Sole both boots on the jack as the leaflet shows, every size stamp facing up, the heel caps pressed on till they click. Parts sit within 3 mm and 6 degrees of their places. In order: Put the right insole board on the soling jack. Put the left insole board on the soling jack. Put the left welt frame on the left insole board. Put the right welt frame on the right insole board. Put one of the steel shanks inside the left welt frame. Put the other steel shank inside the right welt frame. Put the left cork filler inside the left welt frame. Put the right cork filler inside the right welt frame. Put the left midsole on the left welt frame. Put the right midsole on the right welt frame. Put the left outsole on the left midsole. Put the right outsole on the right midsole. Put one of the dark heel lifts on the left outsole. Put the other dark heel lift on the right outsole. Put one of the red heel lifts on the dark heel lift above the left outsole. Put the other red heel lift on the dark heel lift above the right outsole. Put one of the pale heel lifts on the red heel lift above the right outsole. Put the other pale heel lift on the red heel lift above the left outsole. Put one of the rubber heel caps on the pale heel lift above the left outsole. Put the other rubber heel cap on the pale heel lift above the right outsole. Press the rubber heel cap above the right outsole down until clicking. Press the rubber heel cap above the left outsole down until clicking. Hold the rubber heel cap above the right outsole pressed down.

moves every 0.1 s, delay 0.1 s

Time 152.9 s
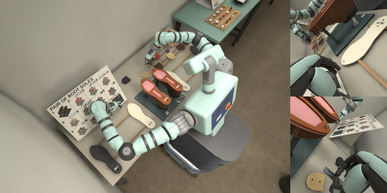C562 R509751453500600501419500441000t515530591i516544592m505537555e593729491 L451768369500600500432500426063t513499605i518423605m503423605e476734297

R529469471499493500500
R529473467499493499500
R529479463499494499500
R528486460499495499500
R528493459500495499500
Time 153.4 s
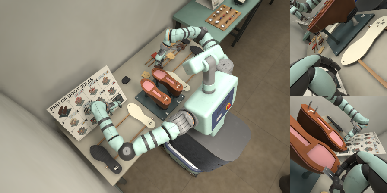C562 R525738435500600500427500432000t515530591i516544592m505537555e596719491 L451768369500600500432500426063t513499605i518423605m503423605e476734297

R527498458499495500500
R524502460499496500500
R521506465499497499500
R516507475499497499500
R510507485
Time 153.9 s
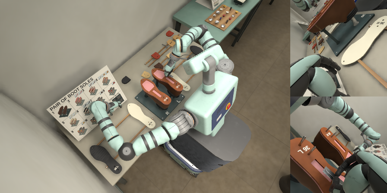C562 R537739414500600500432500427000t515530591i516544592m505537555e592716489 L451768369500600500432500426063t513499605i518423605m503423605e476734297

R505504493
hold
hold
R501501499499501499500
R500504498498503499500
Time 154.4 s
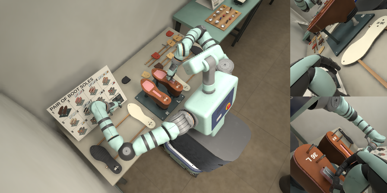C562 R539741412501600499432500426000t515530591i516544592m505537555e591717489 L451768369500600500432500426063t513499605i518423605m503423605e476734297

R499506498498503498500
R500506499498503498500
R501506500
R501505500
hold
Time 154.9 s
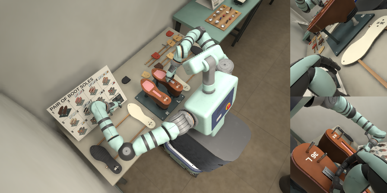C562 R538745411504600497429500429000t515530591i516544592m505537555e591719489 L451768369500600500432500426063t513499605i518423605m503423605e476734297

hold
hold
Rt500502499i500498499
Rt499500500i500499500
Rt500499500i500501500
Rt500498500i500502500
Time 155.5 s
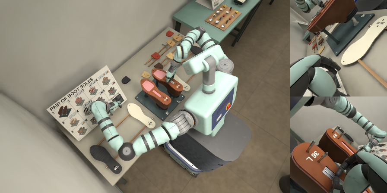C562 R538745411503600497429500429000t514529591i516544592m505537555e591719489 L451768369500600500432500426063t513499605i518423605m503423605e476734297

R502499500t501497500i500503500
Rt500496500i500504500
Rt500495500i499510500m500500503
Rt500498500m500500505
Rt500501500m500500505
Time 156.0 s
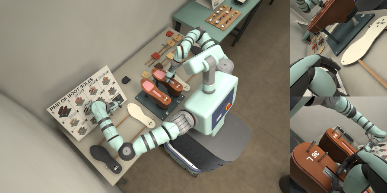C562 R538745411503600497429500429007t515524591i516551592m505536556e591719489 L451768369500600500432500426063t513499605i518423605m503423605e476734297

Rt500501500i499503500m500500504
R501495500i499501500m500500503
R501489500
R501485500i500499500
R501484501i500498500
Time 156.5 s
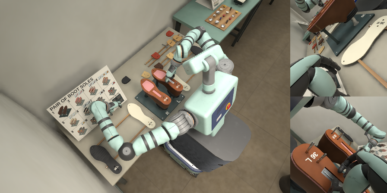C562 R538742411503600497429500429008t515525591i514555592m505536562e591717489 L451768369500600500432500426063t513499605i518423605m503423605e476734297

R501487501
R501493500
hold
hold
R504497507t500497500i500503500
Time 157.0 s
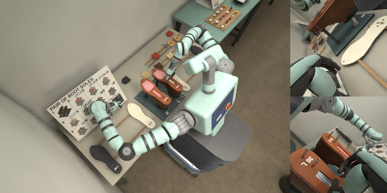C562 R538738411503600497429500429007t515525591i515553592m505536562e591715489 L451768369500600500432500426063t513499605i518423605m503423605e476734297

R507496515
R510497527500498500500
R513499538t500499500
R516505545501499501500
R516511548502501502500
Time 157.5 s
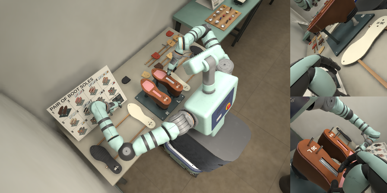C562 R542738425503600497431500428011t515522591i515556592m505536562e607719494 L451768369500600500432500426063t513499605i518423605m503423605e476734297

R515516548502503501500
R514520546502503501500e542518503
R513520543e537517500
R512518539e530513498
R510514529501499500500
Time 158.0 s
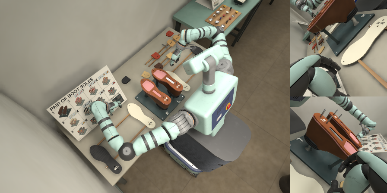C562 R549748451500600499428499430011t515522591i515556592m505536562e630727496 L451768370500600500432500426063t513499605i518423605m503423605e477734297

R507509518
R503503508
R501500502501500500500
hold
hold
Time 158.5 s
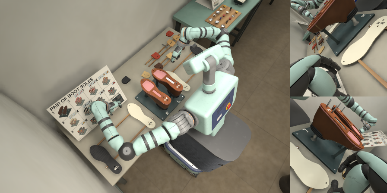C562 R551752458500600500429500429011t515522591i515556592m505536562e633728495 L451768370500600500432500426063t513499605i518423605m503423605e477734297

B500499501
B497494508
B491485520
B484474534
B479464547
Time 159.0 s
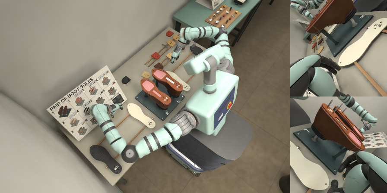C562 R551752456501600500433500425011t515522591i515556592m505536562e633728499 L457769362500600500437500423063t513499605i518423605m503423605e487734291

B475456557
B473450565
B471447570
B471446571
R501499500 B472447569
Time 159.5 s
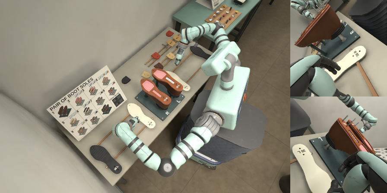C562 R558752452500600500454500411011t515522591i515556592m505536562e624728512 L489768337500600500458500409063t513499605i518423605m503423605e535734276

B473451564
B476458556
B480465546
B486475533
B492486519
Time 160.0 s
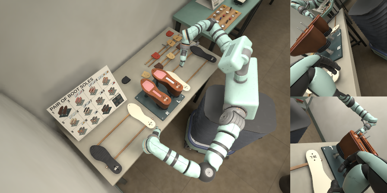C562 R563752450500600500472500404011t515522591i515556592m505536562e616728522 L518768324500600499477499403063t513499605i518423605m503423605e575734273

hold
hold
hold
hold
hold
